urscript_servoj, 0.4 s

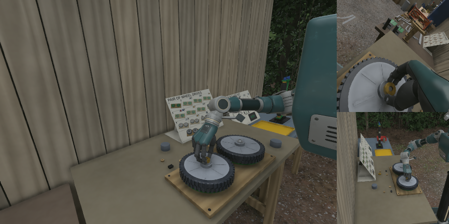R joints 44 43 -64 113 79 -65 -38, 398 -10 115, 0 0 -100, -8 100 0, 27, tips 14 24 125, 24 64 126, 6 66 125, -10 41 66, -21 39 60. Torso joints 777. Base. Camera 23 437 501, 77 -56 -31, -60 -80 -5
servoj([0.7688, 0.7434, -1.1119, 1.9690, 1.3768, -1.1294, -0.6615])
rq_move(184)
set_thumb([0.014, 0.024, 0.125])
set_index([0.024, 0.064, 0.126])
set_middle([0.006, 0.066, 0.125])
set_ring([-0.010, 0.041, 0.066])
set_little([-0.021, 0.039, 0.060])
set_torso([0.777])
set_base([0.000, 0.000, 0.0000])

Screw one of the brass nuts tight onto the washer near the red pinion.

servoj([0.6201, 0.7769, -1.0577, 2.1630, 0.8469, -1.0746, 0.1029])
rq_move(232)
set_thumb([0.019, 0.057, 0.113])
set_index([0.021, 0.049, 0.120])
set_middle([0.006, 0.052, 0.118])
set_ring([-0.010, 0.041, 0.061])
set_little([-0.021, 0.040, 0.056])
set_base([0.000, 0.000, -0.0006])
